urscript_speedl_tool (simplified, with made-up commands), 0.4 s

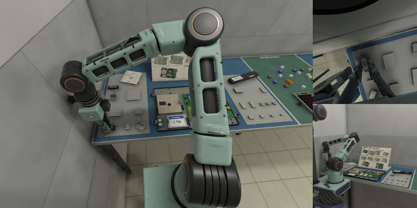R -220 511 274, 0 100 0, -9 0 100, 19. Base. Head -6 52. Camera 1398, 0 79 62, 100 0 0

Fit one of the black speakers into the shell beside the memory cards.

speedl(in_tool([-0.012, -0.001, -0.030, 0.00, 0.00, 0.00]), a=5)
rq_move(235)
set_base([0.000, 0.000, 0.000])
set_head([0.00, 0.00])
